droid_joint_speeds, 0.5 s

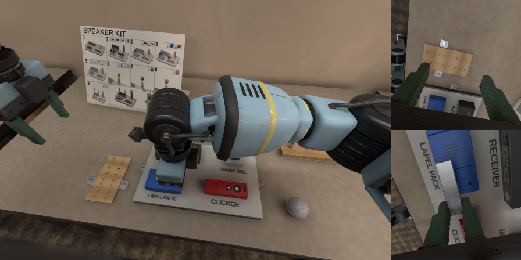R joints 116 2 -88 101 -94 93 9, 388 75 88, 0 -1 -100, 100 0 0, 17. L joints 133 73 -85 120 102 -104 -41, 415 360 212, 0 0 -100, 100 0 0, 69. Torso joints 361. Base. Camera 208 11 479, 66 9 -75, 13 -99 0

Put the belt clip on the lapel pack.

[-0.03, -0.11, -0.03, -0.12, -0.03, -0.02, -0.01, 1.00, 0.00, 0.00, 0.00, 0.00, 0.00, 0.00, 0.00, 0.37, 0.000, 0.000, 0.000, 0.000]
